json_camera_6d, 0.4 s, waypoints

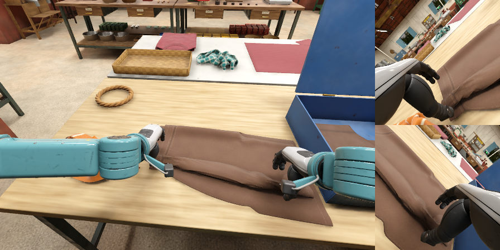R 240 138 462, 0 73 68, 10 -68 73, 70, tips 15 4 124, 21 89 125, 4 89 125. L -89 76 546, 3 54 84, -11 84 -54, 70, tips 15 -4 124, 21 -90 125, 4 -89 125. Base. Head 0 42. Camera 480, 0 -74 -67
{"right": {"position": [0.240, 0.138, 0.462], "rotation": [-0.995, -0.069, 0.077, 0.104, -0.679, 0.727], "gripper": 0.070, "thumb": [0.015, 0.004, 0.124], "index": [0.021, 0.089, 0.125], "middle": [0.004, 0.089, 0.125]}, "left": {"position": [-0.089, 0.076, 0.546], "rotation": [0.993, 0.076, -0.086, -0.111, 0.835, -0.539], "gripper": 0.070, "thumb": [0.015, -0.004, 0.124], "index": [0.021, -0.090, 0.125], "middle": [0.004, -0.089, 0.125]}, "base": [0.000, 0.000, 0.000], "head": [0.000, 0.735]}

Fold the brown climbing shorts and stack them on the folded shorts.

{"right": {"position": [0.234, 0.007, 0.406], "rotation": [-0.978, -0.140, 0.153, 0.207, -0.654, 0.728], "gripper": 0.070, "thumb": [0.015, 0.005, 0.124], "index": [0.021, 0.089, 0.125], "middle": [0.004, 0.089, 0.125]}, "left": {"position": [-0.154, -0.040, 0.488], "rotation": [0.957, 0.193, -0.219, -0.290, 0.705, -0.647], "gripper": 0.070, "thumb": [0.015, -0.004, 0.124], "index": [0.021, -0.090, 0.125], "middle": [0.003, -0.090, 0.125]}, "base": [0.000, 0.000, 0.000], "head": [0.000, 0.738]}
